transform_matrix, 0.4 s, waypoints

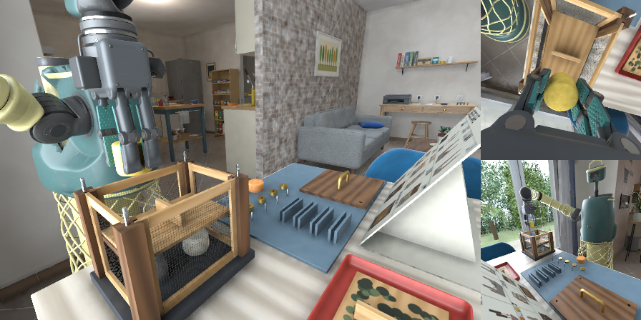R 665 -346 242, 1 -1 -100, 98 -18 1, 47. Base. Camera 970 -546 328, -49 82 -29, 86 50 -3
matrix: 0.181 0.983 0.008 0.665 0.983 -0.181 -0.005 -0.346 -0.004 0.009 -1.000 0.242; gripper: 0.047
base: 0.000 0.000 0.000

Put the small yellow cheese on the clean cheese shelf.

matrix: 0.181 0.983 0.008 0.666 0.983 -0.181 -0.006 -0.345 -0.004 0.009 -1.000 0.175; gripper: 0.043
